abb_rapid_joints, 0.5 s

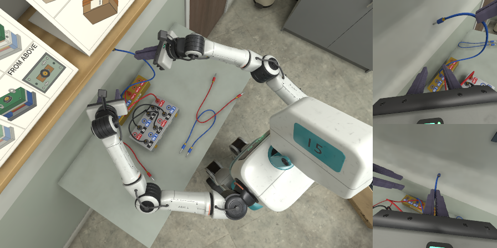R joints 108 -7 -71 39 -105 58 15, 713 132 378, 70 49 -53, 57 -82 0, 5. L joints 98 46 -62 67 -97 76 -11, 694 317 311, 68 -27 -69, -46 -88 -11, 48. Torso joints 324. Base. Camera 255 284 1085, 17 -15 -97, -66 -75 0
T_ROB_R: MoveAbsJ [108.1,-6.7,-70.8,39.5,-105.5,57.8,15.2], vmax, fine, tool0;
T_ROB_R: g_MoveTo 4.8;
T_ROB_L: MoveAbsJ [97.5,46.2,-61.8,67.1,-97.4,76.3,-10.7], vmax, fine, tool0;
T_ROB_L: g_MoveTo 48.4;
Set_torso [324.4];
Set_base [0.0,0.0,0.0];

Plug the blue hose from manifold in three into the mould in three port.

T_ROB_R: MoveAbsJ [108.0,-6.7,-70.8,39.5,-105.5,57.7,15.2], vmax, fine, tool0;
T_ROB_R: g_MoveTo 0.4;
T_ROB_L: MoveAbsJ [96.4,44.7,-62.2,67.9,-100.8,67.7,-28.4], vmax, fine, tool0;
